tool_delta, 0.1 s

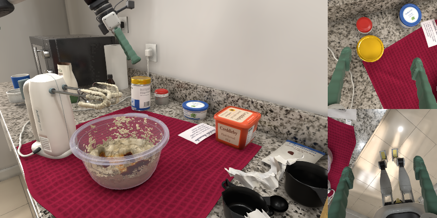R -108 -4 46, 0 100 0, -7 0 -100, 124. L -116 112 794, 46 88 10, 28 -4 -96, 123. Camera 327, 0 37 93, 100 1 0

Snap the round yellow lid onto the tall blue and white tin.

R500500500500500500500 L499508485500499500500
